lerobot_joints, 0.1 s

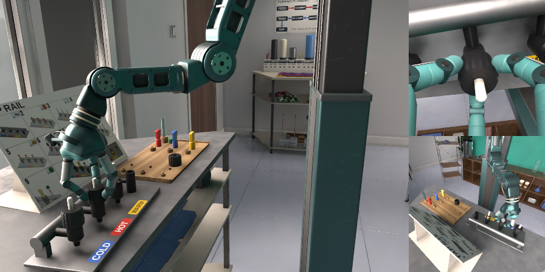R joints -36 15 76 9 -59 164, 425 261 98, -7 -8 -99, -64 -76 10, 36, tips 0 -26 152, 23 13 152, -22 13 152. Torso joints 808. Base. Camera 43 930 439, 18 -94 -29, -98 -18 -3
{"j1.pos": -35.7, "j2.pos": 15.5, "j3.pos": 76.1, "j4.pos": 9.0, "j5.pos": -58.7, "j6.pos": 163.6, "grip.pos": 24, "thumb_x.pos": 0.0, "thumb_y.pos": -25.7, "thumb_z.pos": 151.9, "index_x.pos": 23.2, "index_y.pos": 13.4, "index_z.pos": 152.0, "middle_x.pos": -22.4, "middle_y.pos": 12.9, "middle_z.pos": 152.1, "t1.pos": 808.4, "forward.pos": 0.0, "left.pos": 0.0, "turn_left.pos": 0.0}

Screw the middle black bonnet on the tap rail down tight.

{"j1.pos": -35.7, "j2.pos": 15.5, "j3.pos": 76.3, "j4.pos": 9.0, "j5.pos": -59.0, "j6.pos": 163.5, "grip.pos": 14, "thumb_x.pos": 0.0, "thumb_y.pos": -18.7, "thumb_z.pos": 148.9, "index_x.pos": 14.2, "index_y.pos": 8.4, "index_z.pos": 148.0, "middle_x.pos": -12.4, "middle_y.pos": 6.9, "middle_z.pos": 148.1, "t1.pos": 808.5, "forward.pos": 0.0, "left.pos": 0.0, "turn_left.pos": 0.0}
